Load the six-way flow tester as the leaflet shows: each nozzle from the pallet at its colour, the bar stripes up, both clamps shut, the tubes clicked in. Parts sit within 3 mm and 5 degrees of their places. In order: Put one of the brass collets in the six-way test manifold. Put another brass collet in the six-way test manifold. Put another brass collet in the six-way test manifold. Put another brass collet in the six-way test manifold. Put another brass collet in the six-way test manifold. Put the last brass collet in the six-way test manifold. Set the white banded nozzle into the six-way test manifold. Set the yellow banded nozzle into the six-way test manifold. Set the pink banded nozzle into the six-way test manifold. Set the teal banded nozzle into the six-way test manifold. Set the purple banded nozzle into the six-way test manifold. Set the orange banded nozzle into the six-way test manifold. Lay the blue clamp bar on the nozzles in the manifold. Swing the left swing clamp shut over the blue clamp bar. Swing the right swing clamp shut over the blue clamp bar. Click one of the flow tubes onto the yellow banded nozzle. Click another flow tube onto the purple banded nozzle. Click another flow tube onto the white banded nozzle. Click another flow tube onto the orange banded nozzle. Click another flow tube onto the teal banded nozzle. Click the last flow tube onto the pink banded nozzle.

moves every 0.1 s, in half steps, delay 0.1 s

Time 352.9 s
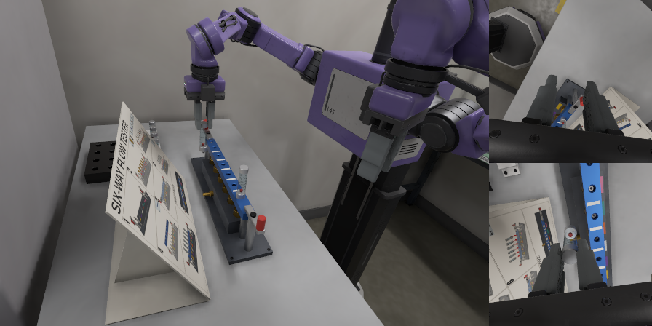C532 R482581420500600501594500535021e502524501 L556555339500600500427500432036e634526326

R603500381e528488395
R598502388e532492397
R579512409e529500417
R557520437e520506439
R534520464
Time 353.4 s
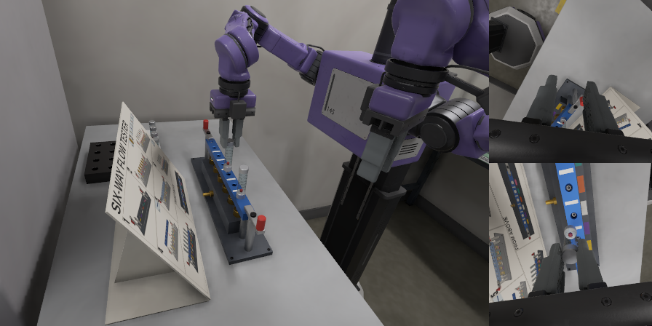C532 R500582398500600501594499535021e506522481 L556555339500600500427500432036e634525326

R515514484
hold
hold
hold
hold
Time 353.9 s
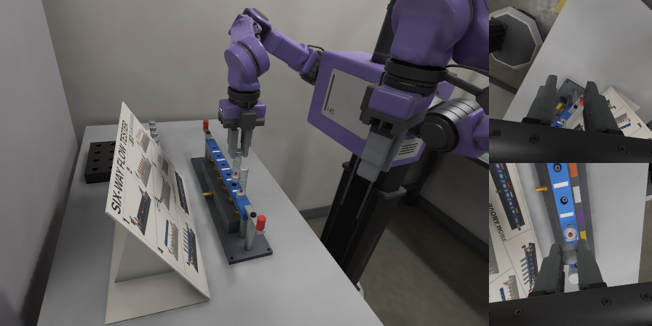C532 R504584394500600501594500535021e508523477 L556554339500600500427500432036e635526326

R498506499
R496514499
R496522500
R497524501
R499528502
R500526500
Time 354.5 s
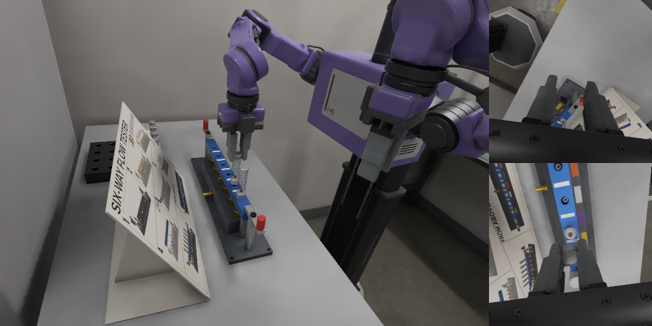C532 R504587394500600501594500535021e507524477 L556555339500600500427500432036e635526326

R500522500
R500516500
R500508500
R500498500
R500494500
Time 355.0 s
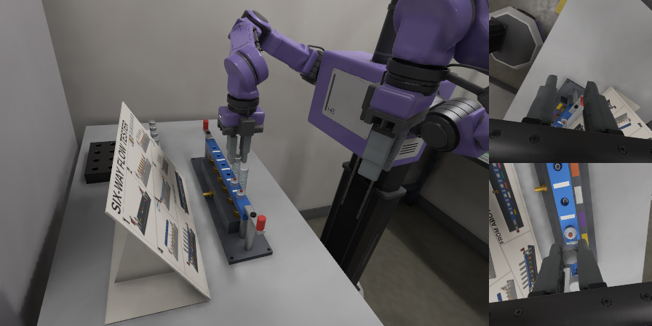C532 R504588394500600500594500535021e507524477 L556554339500600500427500432036e635526326

hold
hold
hold
R502498501
hold
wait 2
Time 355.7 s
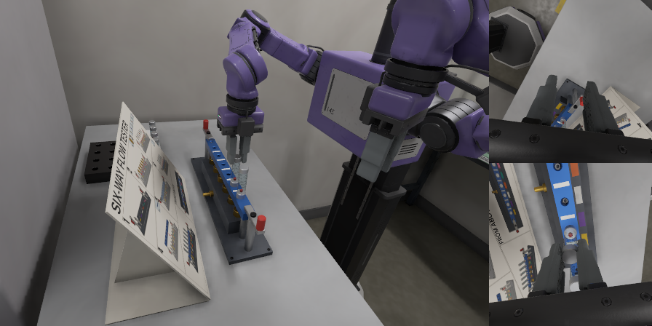C532 R504588394500600500594500535021e507524477 L556554339500600500427500432036e634526326

hold
hold
hold
hold
R500500500500500500514
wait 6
R500484500
R500462500
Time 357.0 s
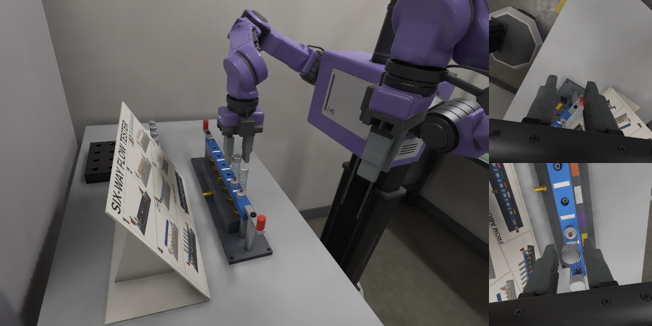C532 R504588394500600500594500535035e507524477 L556555339500600500427500432036e635526326

R485448516
R466450538500500500506
R439468566e479494565
R419494591
R407514605
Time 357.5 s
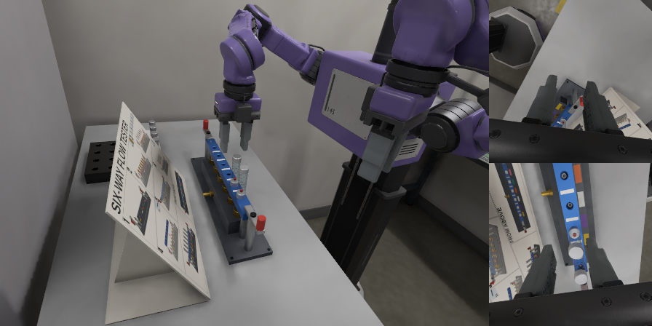C532 R500581398500600500594500535041e507521481 L556555339500600500427500432036e635526326

R399526613
R399528615e472528599
R399530615e477534596
R399530615e481536591
R397532614e488534585
